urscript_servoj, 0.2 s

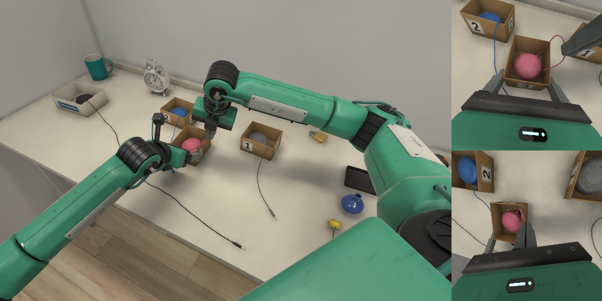R joints 61 48 -59 108 -117 91 92, 614 -252 874, 28 5 -96, -62 -75 -22, 1. L joints 54 10 -69 91 -143 54 22, 634 -169 824, 47 -61 -64, -79 -61 0, 88. Torso joints 559. Camera 126 -40 1351, 61 -33 -72, -48 -88 0
servoj([1.0707, 0.8460, -1.0317, 1.8924, -2.0367, 1.5913, 1.6060]) # right
rq_move(253) # right
servoj([0.9506, 0.1673, -1.2072, 1.5853, -2.4991, 0.9440, 0.3879]) # left
rq_move(51) # left
set_torso([0.559])

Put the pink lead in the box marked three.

servoj([1.0742, 0.8467, -1.0348, 1.8823, -2.0184, 1.5506, 1.4718]) # right
rq_move(255) # right
servoj([0.9513, 0.1670, -1.2072, 1.5845, -2.4973, 0.9451, 0.3877]) # left
rq_move(63) # left
